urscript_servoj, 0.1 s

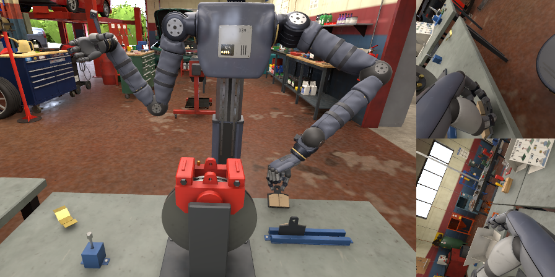R joints 0 14 82 136 86 -89 76, 323 -448 538, 76 64 13, 65 -72 -24, 96, tips 15 -12 123, 21 106 124, 4 106 125, -13 107 122, -28 104 102. L joints 48 56 -105 104 69 -15 -45, 345 175 48, 18 0 -98, -2 100 0, 11, tips 15 -28 124, 16 -63 125, 7 -45 63, -10 -42 56, -22 -42 51. Torso joints 843. Base. Camera 1110 -53 568, -92 -4 -40, -5 100 2
servoj([0.0055, 0.2373, 1.4259, 2.3799, 1.5031, -1.5499, 1.3235]) # right
rq_move(0) # right
set_thumb([0.015, -0.012, 0.123]) # right
set_index([0.021, 0.106, 0.124]) # right
set_middle([0.004, 0.106, 0.125]) # right
set_ring([-0.013, 0.107, 0.122]) # right
set_little([-0.028, 0.104, 0.102]) # right
servoj([0.8441, 0.9791, -1.8374, 1.8102, 1.2114, -0.2611, -0.7940]) # left
rq_move(226) # left
set_thumb([0.015, -0.028, 0.124]) # left
set_index([0.016, -0.063, 0.125]) # left
set_middle([0.007, -0.045, 0.063]) # left
set_ring([-0.010, -0.042, 0.056]) # left
set_little([-0.022, -0.042, 0.051]) # left
set_torso([0.843])
set_base([0.000, 0.000, 0.0000])

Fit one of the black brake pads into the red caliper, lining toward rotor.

servoj([0.0051, 0.2397, 1.4282, 2.3814, 1.5059, -1.5511, 1.3269]) # right
servoj([0.9431, 0.9414, -1.8670, 1.7473, 1.6366, -0.3852, -1.0578]) # left
rq_move(255) # left
set_thumb([0.016, -0.039, 0.121]) # left
set_index([0.017, -0.053, 0.123]) # left
